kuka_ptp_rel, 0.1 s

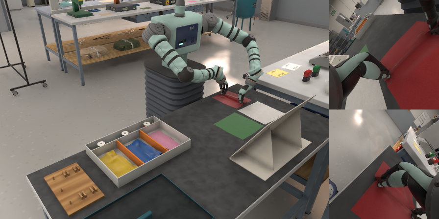R joints 59 7 -86 88 63 -55 23, 274 168 18, 0 -5 -100, 2 100 -5, 0, tips 13 35 106, 18 47 106, 2 44 107. L joints 51 52 -73 88 116 -53 -49, 429 166 17, 0 3 -100, 2 100 3, 0, tips 12 -34 106, 14 -45 106, 4 -41 105. Torso joints 316. Base. Camera 1300 -1216 856, -66 56 -50, 65 76 0

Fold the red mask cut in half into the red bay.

R: PTP_REL {A1 0.14, A2 0.36, A3 0.27, A4 0.68, A5 0.07, A6 -0.11, A7 0.22}
L: PTP_REL {A1 0.03, A2 0.34, A3 0.32, A4 0.39, A5 0.55, A6 -0.23, A7 -0.10}
